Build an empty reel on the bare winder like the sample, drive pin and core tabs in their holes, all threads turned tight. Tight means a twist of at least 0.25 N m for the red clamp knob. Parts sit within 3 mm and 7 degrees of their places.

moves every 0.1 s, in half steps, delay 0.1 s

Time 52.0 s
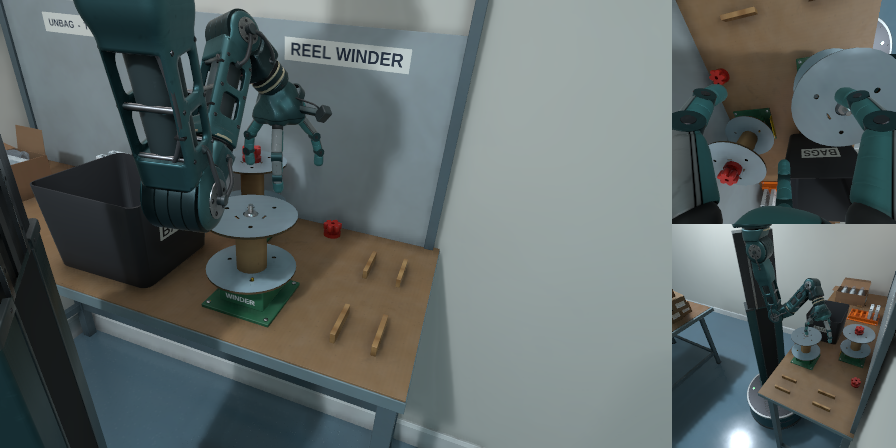C528 R480564433505599511414510450133t500421652i562536652m435537652e454554370

R567542567523518490500t500510500i489494500m510494500
R554560572521516490500t500510500i489494500m511494500
R541572571521514492500t500509500i489494500m511494500
R529582568520512495500t500509500i489494500m511494500
R521588565519510493500t500509500i490494500m511494500
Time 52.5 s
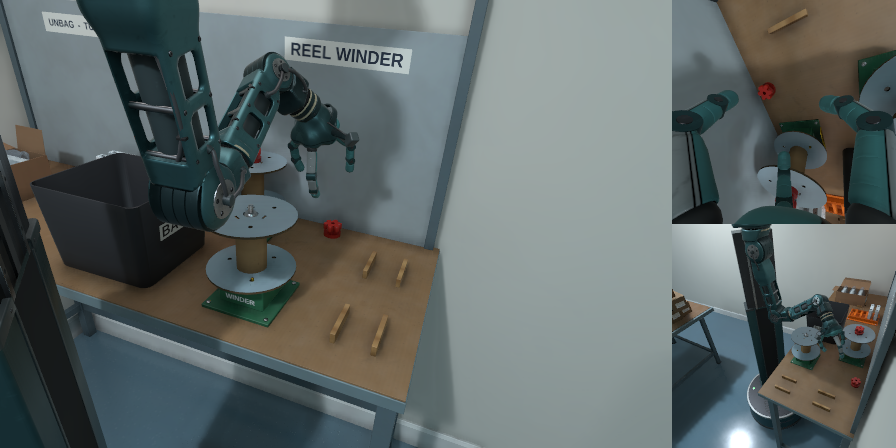C528 R498578454515594532408525470096t500436652i544526652m453527652e456553372

R515590561517508493500t500510500i490494500m510494500
R508586558516506493500t500510500i496498500m510494500
R503570546514504495500t500510500i496498500m504498500
R500548530510500497500t500511500i497498500m504498500
R499524514506500500500t500512500
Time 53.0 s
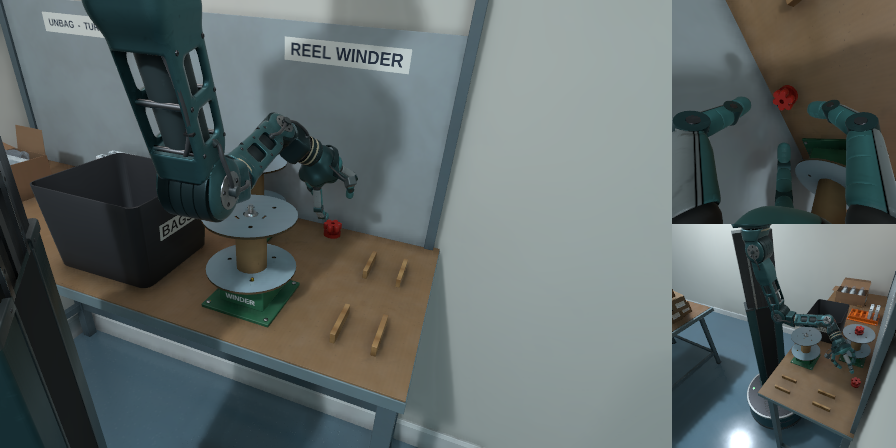C528 R502598468522588542408533480070t500450652i535520652m465520653e457552376

R498508502t500503500i495497499m505497499
Rt500512497i482490494m519489494
Rt500503500i501500500m501500500
R500504504t500509498i494496498m507496498
R509516515492502505500t500499502i510505503m491505503
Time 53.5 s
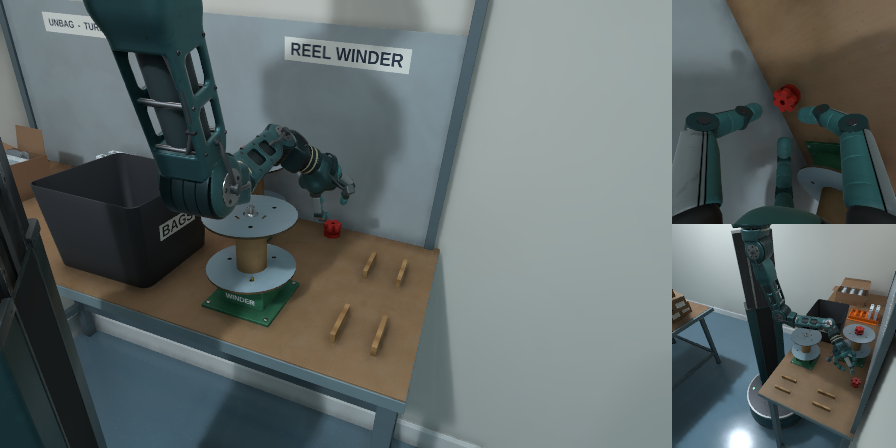C528 R502601470522587544408534481046t500464651i525514650m475514650e457552378

R516528529483502509500t500499501
R517540543475502512500m493504502
R518550547473502512500
R513552535481498507500
R505550516488492503500
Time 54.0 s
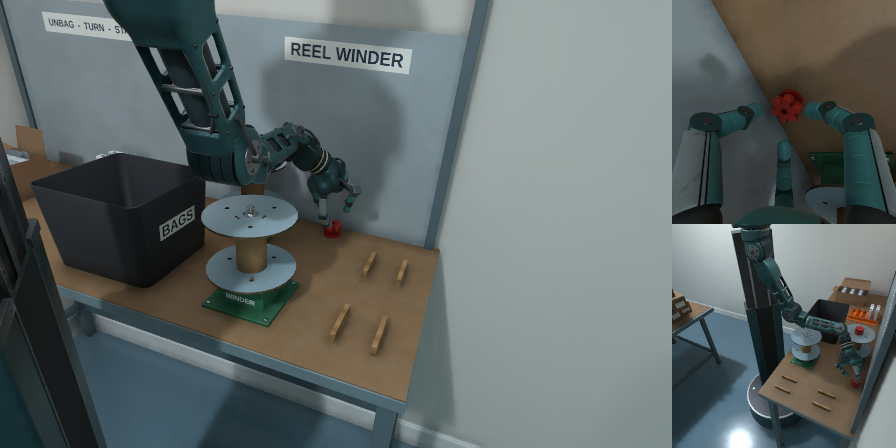C528 R505610478516594529405523478057t500463652i532518653m468518653e463545396

R500540502494494500500
R500526498498498500500
R498514498
hold
hold
